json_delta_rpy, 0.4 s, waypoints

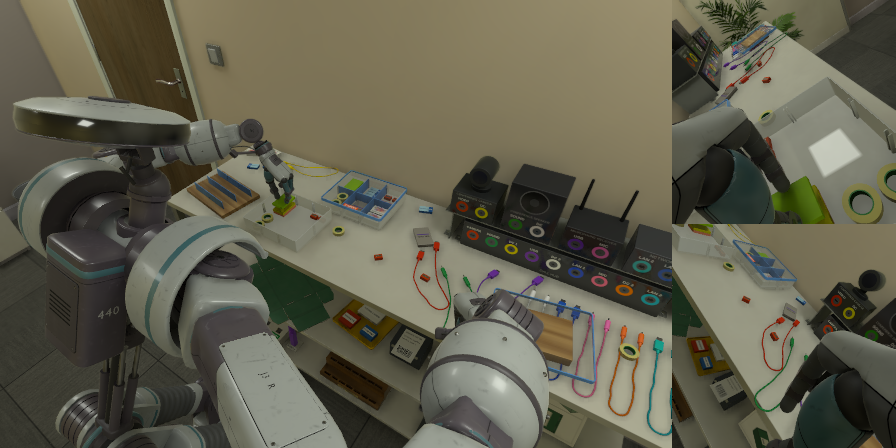R 392 -567 164, 1 -1 -100, 87 50 0, 19, tips 21 31 153, 23 86 155, 9 55 93. L 669 207 69, -1 -1 -100, -1 100 -1, 13, tips 22 -35 153, 23 -80 155, 9 -56 79. Base. Camera -162 -666 943, 60 46 -65, 58 -82 -5

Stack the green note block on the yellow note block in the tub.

{"right": {"position": {"x": -0.2, "y": 0.3, "z": -0.1}, "thumb": {"thumb_x": 0.2, "thumb_y": -0.1, "thumb_z": 0.0}, "index": {"index_x": -0.5, "index_y": -0.3, "index_z": 0.0}, "middle": {"middle_x": 0.0, "middle_y": 0.0, "middle_z": 0.1}}, "left": {"position": {"x": 0.2, "y": 0.3, "z": -16.3}, "rotation": {"roll": 0.0, "pitch": -0.1, "yaw": -0.2}, "grip": 0.00, "thumb": {"thumb_x": 0.8, "thumb_y": -9.1, "thumb_z": -1.7}, "index": {"index_x": 1.7, "index_y": 10.1, "index_z": -2.1}, "middle": {"middle_x": 0.0, "middle_y": -0.1, "middle_z": 0.0}}, "base": {"forward": -0.1, "left": 0.0, "turn_left": 0.0}}
